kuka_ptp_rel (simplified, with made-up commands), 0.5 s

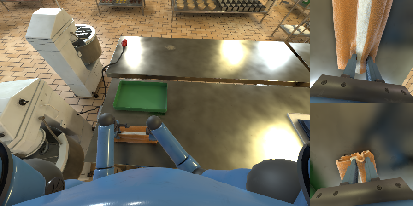R joints -39 -1 103 0 -102 -46, 352 7 29, 0 1 -100, -100 8 0, 23. L joints 6 -11 114 0 -103 80, 367 241 31, 0 -1 -100, -100 8 0, 28. Torso joints 818. Base. Head 0 57. Camera 99 -1 830, 54 0 -84, 0 -100 0

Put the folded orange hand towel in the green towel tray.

R: PTP_REL {A1 0.33, A2 0.46, A3 -0.85, A4 0.06, A5 0.08, A6 -0.30}
R: GRIP(45.6)
L: PTP_REL {A1 -0.10, A2 0.23, A3 -0.63, A4 -0.06, A5 0.50, A6 0.08}
L: GRIP(45.5)
